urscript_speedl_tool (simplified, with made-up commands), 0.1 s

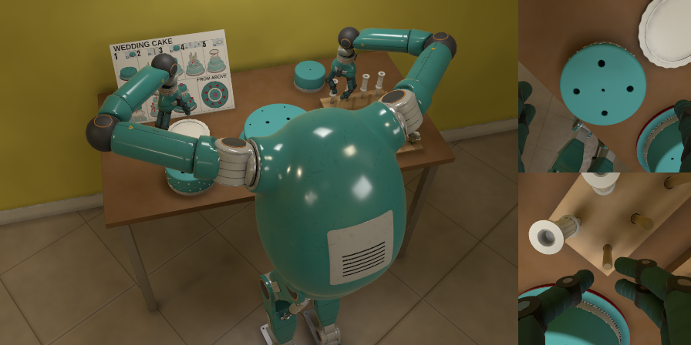R 287 1249 1458, -2 100 1, 85 2 -53, 19, tips 0 -19 146, 12 17 147, -12 17 147. L -275 1160 1196, 0 100 0, 47 0 88, 126, tips 0 75 145, 12 -74 147, -12 -74 147. Base. Camera 2104, 0 76 65, 100 0 0

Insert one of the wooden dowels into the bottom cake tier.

right: speedl(in_tool([-0.004, 0.003, 0.087, 0.00, 0.00, 0.00]), a=5)
right: rq_move(216)
right: set_thumb([0.000, 0.000, 0.000])
right: set_index([0.000, 0.000, 0.000])
right: set_middle([0.000, 0.000, 0.000])
left: speedl(in_tool([0.000, 0.000, 0.000, 0.00, 0.00, 0.00]), a=5)
left: rq_move(0)
left: set_thumb([0.000, 0.000, 0.000])
left: set_index([0.000, 0.000, 0.000])
left: set_middle([0.000, 0.000, 0.000])
set_base([0.000, 0.000, 0.00])
